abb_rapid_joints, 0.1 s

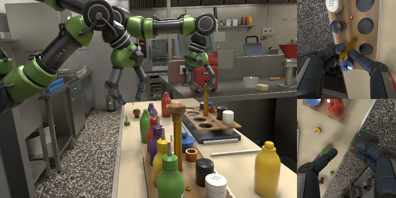R joints 7 -8 137 22 -94 153, 418 -219 1107, 0 0 -100, -88 -48 0, 38, tips 0 -28 145, 12 27 147, -12 26 146. L joints -22 59 31 3 -111 7, 713 -36 1078, 29 -9 -95, -92 25 -30, 8, tips 0 13 144, 12 -11 146, -12 -12 145. Torso joints 778. Base. Camera 415 -814 1238, 9 97 -23, 99 -11 -5
T_ROB_R: MoveAbsJ [6.5,-7.7,137.1,21.8,-94.4,153.4], vmax, fine, tool0;
T_ROB_R: g_MoveTo 37.6;
T_ROB_R: Set_thumb [0.0,-28.0,145.4];
T_ROB_R: Set_index [11.5,26.9,146.7];
T_ROB_R: Set_middle [-11.5,26.5,146.4];
T_ROB_L: MoveAbsJ [-21.9,58.5,30.6,3.2,-111.3,7.0], vmax, fine, tool0;
T_ROB_L: g_MoveTo 7.7;
T_ROB_L: Set_thumb [0.0,13.5,144.1];
T_ROB_L: Set_index [11.5,-10.7,145.6];
T_ROB_L: Set_middle [-11.5,-12.0,145.3];
Set_torso [777.5];
Set_base [0.0,0.0,0.0];

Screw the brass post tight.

T_ROB_R: MoveAbsJ [6.6,-7.7,137.0,21.8,-94.4,153.4], vmax, fine, tool0;
T_ROB_R: Set_thumb [0.0,-28.0,145.5];
T_ROB_R: Set_index [11.5,26.7,146.8];
T_ROB_R: Set_middle [-11.5,26.8,147.2];
T_ROB_L: MoveAbsJ [-22.1,59.3,29.2,-13.7,-107.1,-36.3], vmax, fine, tool0;
T_ROB_L: g_MoveTo 0.0;
T_ROB_L: Set_thumb [0.0,0.4,138.8];
T_ROB_L: Set_index [11.5,-3.4,141.9];
T_ROB_L: Set_middle [-11.5,-3.4,141.5];
Set_base [0.3,-0.1,0.0];
